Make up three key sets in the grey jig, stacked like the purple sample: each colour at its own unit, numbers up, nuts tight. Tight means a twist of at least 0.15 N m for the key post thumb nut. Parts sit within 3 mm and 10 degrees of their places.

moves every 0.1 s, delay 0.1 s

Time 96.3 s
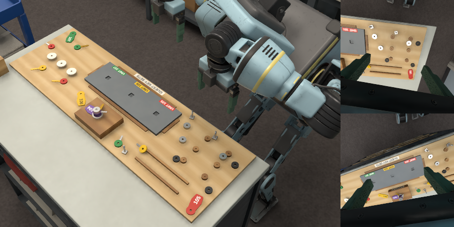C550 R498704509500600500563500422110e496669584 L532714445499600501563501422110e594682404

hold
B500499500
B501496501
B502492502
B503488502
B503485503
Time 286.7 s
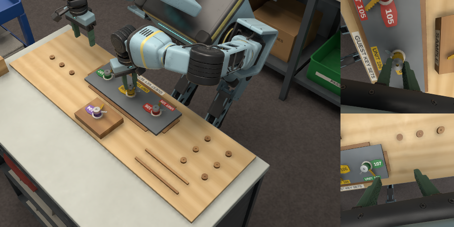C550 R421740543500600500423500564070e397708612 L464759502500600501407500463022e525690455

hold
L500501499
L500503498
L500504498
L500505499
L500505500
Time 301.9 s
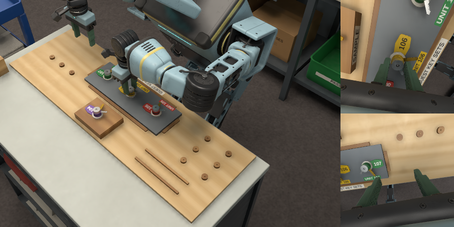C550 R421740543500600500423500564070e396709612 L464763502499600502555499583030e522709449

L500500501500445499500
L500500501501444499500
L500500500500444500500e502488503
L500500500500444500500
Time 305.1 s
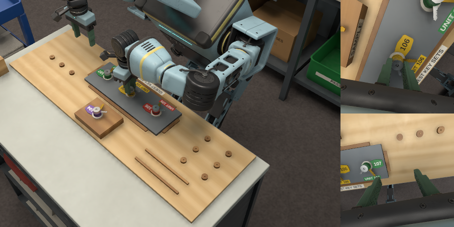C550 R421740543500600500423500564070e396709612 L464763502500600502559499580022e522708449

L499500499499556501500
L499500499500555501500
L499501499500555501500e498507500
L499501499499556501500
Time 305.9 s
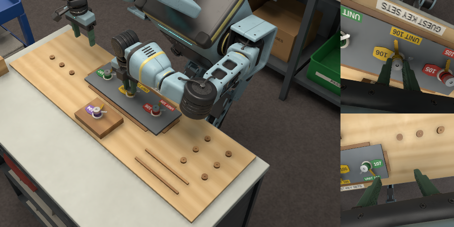C550 R421740543500600500423500564070e396709612 L464763502499600502573502432022e520716448

L500501500499556500500
L500501499499556500500
L500501499500555500500
L500501499499555500500
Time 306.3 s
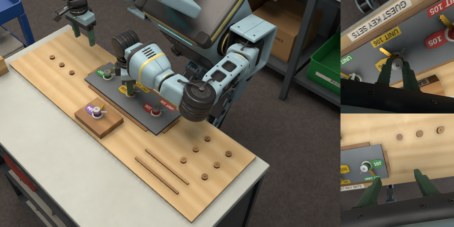C550 R421740543500600500423500564070e396709612 L464763502499600502498502400022e520719448

L500501499499543500500
L500501499499521500500
hold
hold
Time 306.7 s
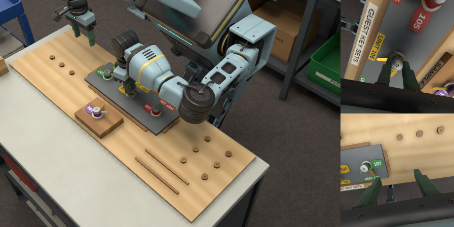C550 R421740543500600500423500564070e396709612 L464763502499600502450501413022e519722448

L500501499499500500510
L500501499499500500508
hold
hold
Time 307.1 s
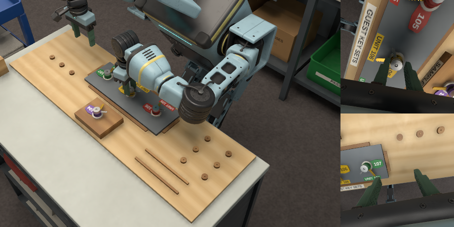C550 R421740542500600500423500564070e396709612 L464763502499600501450501413030e519722448

L500499500500496500500
L500499500500477500500e502495499
L500500500501456500500
L500500500501446500500
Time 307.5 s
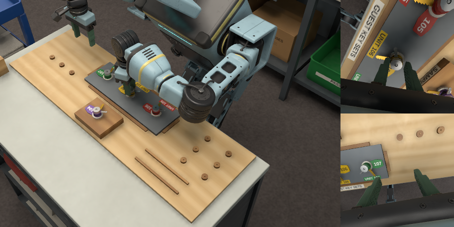C550 R421740543500600500423500564070e396709612 L464763502499600501472501404030e520721448

L500500500500444500500e502490500
L500499500500444499500
L500499500501444499500
L500500501501444500500
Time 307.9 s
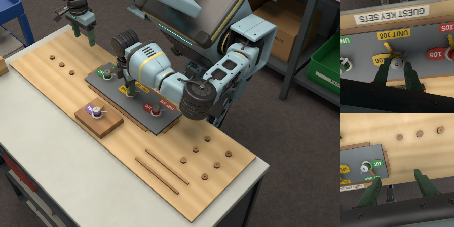C550 R421740543500600500423500564070e396708612 L464763502500600501553501415030e520717448

L500500500500444500500
L500500500500444500500e502490501
L500500500500444500500
L500499500501445500500
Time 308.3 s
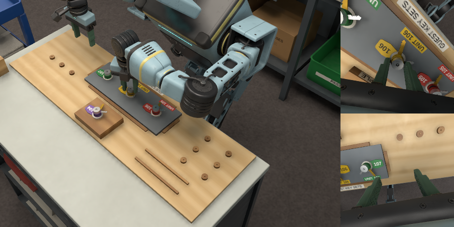C550 R421740543500600500423500564070e396709612 L464763502499600501599501483030e521714448

L499499500501445500500
L500500500501444499500e502490501
L500500500500444499500
L500500500500444500500
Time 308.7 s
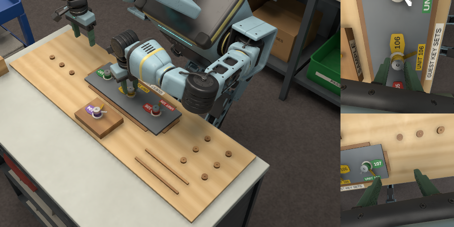C550 R421740542500600500423500564070e396709612 L464763502499600502578499562030e521711449

L500501500500444500500
L500500500500444500500e503487502
L500500501501445499500
L500499501501445500500
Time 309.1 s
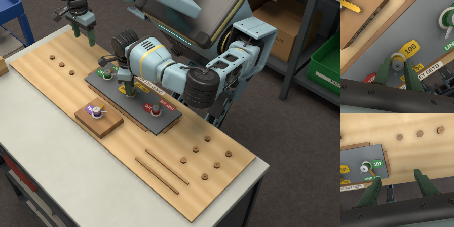C550 R421740543500600500423500564070e396709612 L464763502499600501506499600030e522706450

L500500500500444500500
L500500500500444499500
L500500500500444499500e501486505
L500500500500444500500
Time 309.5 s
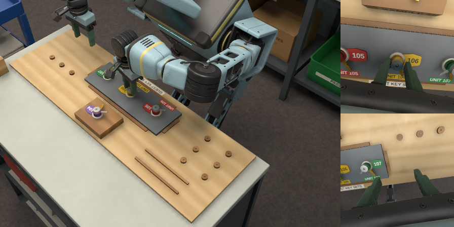C550 R421740543500600500423500564070e396709612 L464763502499600501429499571030e523702451

L501500500500445500500
L501500500501445499500
L500500501501448499500e502486506
L499500500500467500500
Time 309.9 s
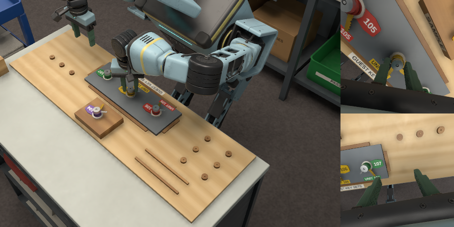C550 R421740543500600500423500564070e396709612 L464763502499600502400499496030e524696453

hold
hold
hold
L500500500500500500482
hold
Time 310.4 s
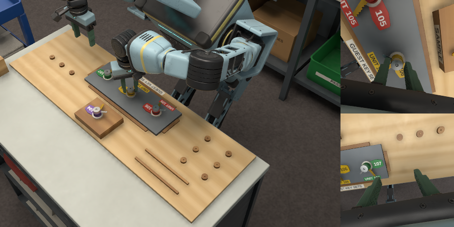C550 R421740543500600500423500564070e396709612 L464763502499600501403499477030e524694454

hold
hold
L500500500500513500500
L500500500500535500500
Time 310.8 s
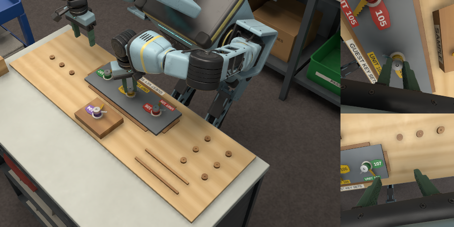C550 R421740543500600500423500564070e396709612 L464763502499600501403499476022e524694454

L500500500500550500500
L500500500500555501500
L500500500500556501500e499510496
L500500499499556501500
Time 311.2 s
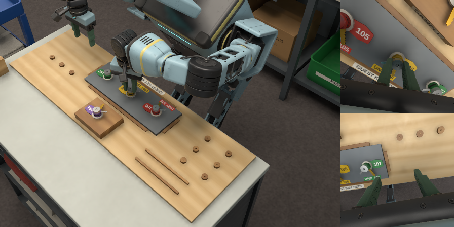C550 R421740543500600500423500564070e396709612 L464763502499600502409499541022e523699452

L500500499499555501500
L500500499499555500500
L500500499499556500500
L499500499499556501500
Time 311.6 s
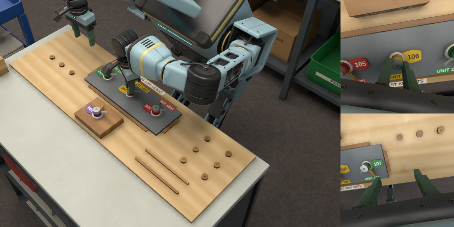C550 R421740543500600500423500564070e396709612 L464763502499600502469498595022e523704450

L499500499500556501500e499508498
L499500499500556501500
L499500499499556501500
L499500499499556501500
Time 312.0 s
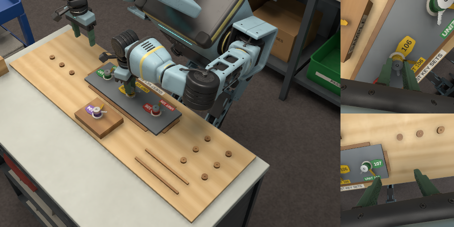C550 R421740543500600500423500564070e396709612 L464763502500600502550498586022e522709449

L499500499499548501500
L500500500500500500500
hold
hold
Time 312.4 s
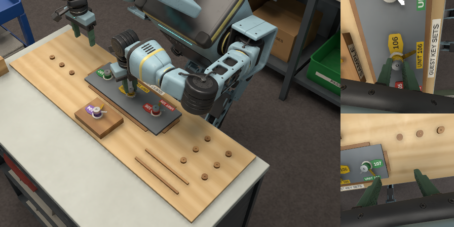C550 R421740543500600500423500564070e396709612 L464763502500600502585499553022e521712449

hold
hold
L500500500500501500500
L500500500500511500500
L500500500500521500500
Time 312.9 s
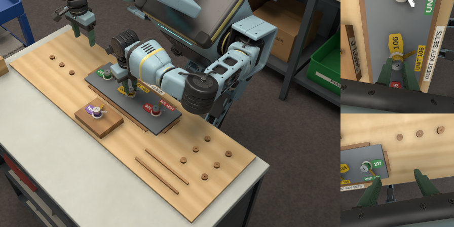C550 R421740543500600500423500564070e396709612 L464763502500600502582499558022e521711449

L500500500500524500500
L500500500500523500500
L500500500500515500500
L500500500500505500500
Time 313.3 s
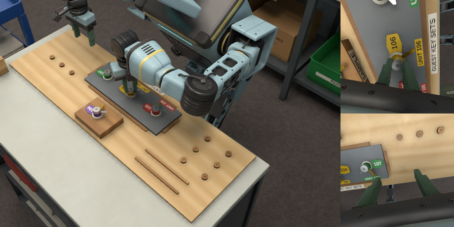C550 R421740543500600500423500564070e396709612 L464763502500600502595500530022e521713449

L500500500500493500500e502494500
L500500500500484500500
L500500500500487500500
hold
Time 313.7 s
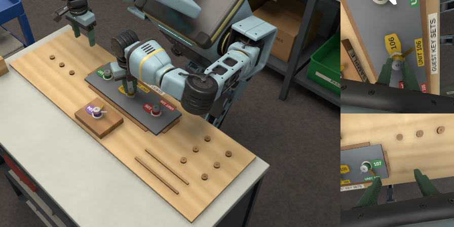C550 R421740543500600500423500564070e396709612 L464763502500600502593500537022e521712449

hold
L500500500500500500540
L500500500500500500540
L500500500500500500540
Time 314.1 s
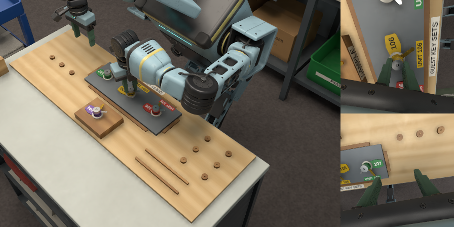C550 R421740543500600500423500564070e396709612 L464763502500600502591499541026e521712449

L500500500500500500529
hold
hold
L500498500
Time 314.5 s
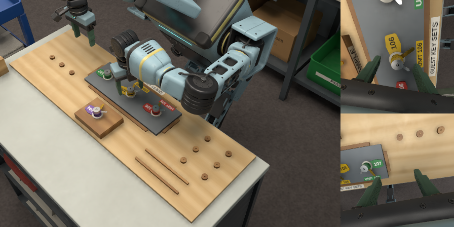C550 R421740543500600500423500564070e396709612 L464763502500600502591499541070e521712449

L502490499
L504479496
L510466489
L516458483
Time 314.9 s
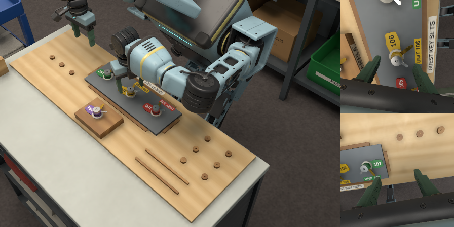C550 R421740543500600500423500564070e396709612 L465758501500600501591499541070e522710449

L522459478499500500500
L524466475
L522481478
L516495483499500499500
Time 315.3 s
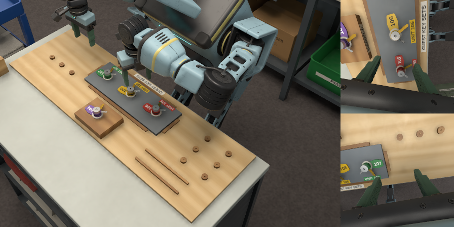C550 R421740543500600500423500564070e396709612 L473741492499600501591500541070e533703445

L508501490
L502501497
hold
hold
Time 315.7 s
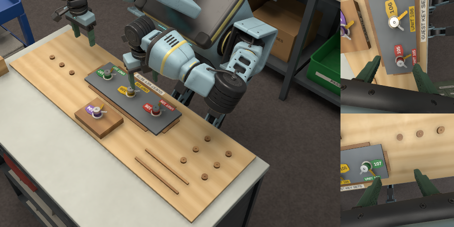C550 R421740543500600500423500564070e396709612 L478740487500600500591500541070e538703442

hold
hold
hold
hold
